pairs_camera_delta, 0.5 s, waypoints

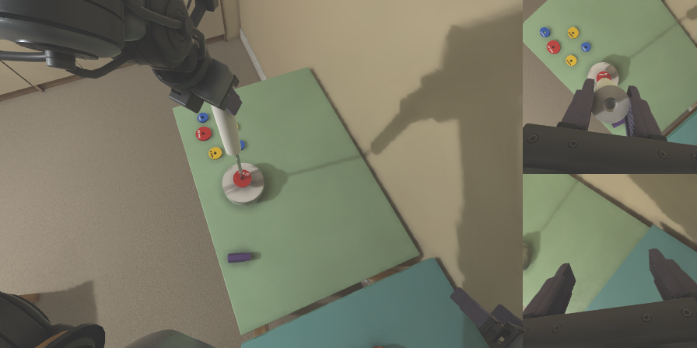R 441 265 477, -1 -27 96, 91 40 12, 94. L -69 -132 423, 19 3 98, 86 48 -19, 40. Base. Head 19 69. Camera 856, 0 -36 -93

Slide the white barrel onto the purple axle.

R: position x=+0 y=+0 z=+0 | L: position x=+5 y=+55 z=+165 rotation rx=+0.1 ry=+0.0 rz=+0.0 grip=-10 | base forward=+0 left=+0 turn_left=+0.0
